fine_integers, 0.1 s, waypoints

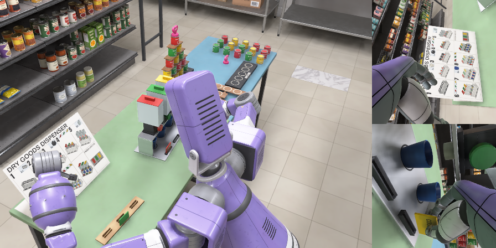R 502 -605 66, 11 -70 -71, 99 9 7, 0, tips 15 36 124, 24 51 125, 6 51 125, -10 42 56. L 589 243 367, 34 24 -91, -58 82 0, 68, tips 15 -5 125, 24 -88 125, 7 -88 125, -10 -40 66. Base. Camera -162 720 1248, 34 -70 -63, -89 -46 3
50182,-60530,6595,16818,17784,-6187,0,1507,3642,12412,2382,5145,12534,624,5060,12491,-1005,4216,5615,58891,24251,36665,-8284,25948,1767,6817,1496,-496,12466,2376,-8796,12536,676,-8830,12522,-1016,-3989,6583,0,0,0

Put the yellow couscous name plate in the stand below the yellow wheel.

50384,-60407,6324,16692,17834,-6156,0,1598,4614,12016,2259,4679,12313,524,4494,12202,-1000,4139,5644,58864,24287,36672,-8216,25922,1869,6880,1499,-505,12468,2374,-8813,12535,674,-8847,12524,-1018,-3983,6412,-1,32,0
